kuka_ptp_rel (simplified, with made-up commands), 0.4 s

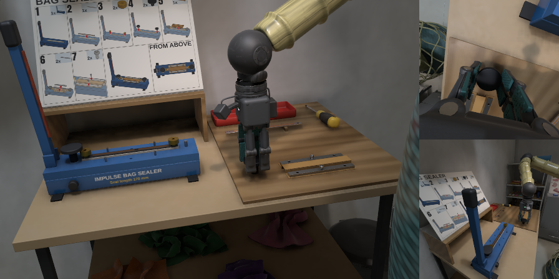R joints 126 47 48 129 -79 -65 18, 564 -182 51, 0 -1 -100, 80 -60 0, 44. Torso joints 534. Base. Camera 80 422 435, 66 -64 -40, -72 -69 -7

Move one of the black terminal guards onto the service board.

PTP_REL {A1 -0.56, A2 -0.12, A3 -0.31, A4 0.06, A5 -0.75, A6 0.50, A7 0.35}
GRIP(34.7)
SET_torso({t1 -0.9})
